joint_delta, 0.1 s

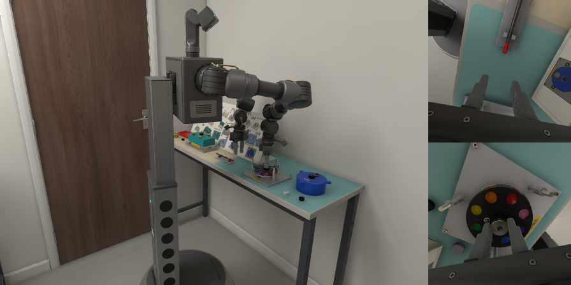R joints 83 7 -119 99 -62 -11 34, 432 -78 72, -1 -1 -100, -54 -84 1, 27. L joints 82 11 -118 120 -67 -21 129, 351 107 92, 0 0 -100, 93 38 0, 39. Torso joints 907. Base. Camera -313 -1297 639, 33 89 -30, 94 -34 1

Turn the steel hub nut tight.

R472514545494457479769489 B500500500
